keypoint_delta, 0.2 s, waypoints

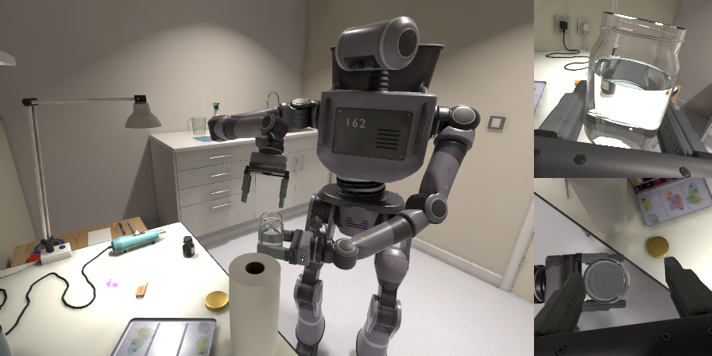R -3 293 659, -13 84 -52, -99 -7 15, 87. L 8 411 653, -97 1 26, 26 -1 97, 70. Camera 566, 1 33 94, 100 -3 0

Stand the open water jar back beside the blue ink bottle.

R525534501494490483498503505 L500500500497499490502499510
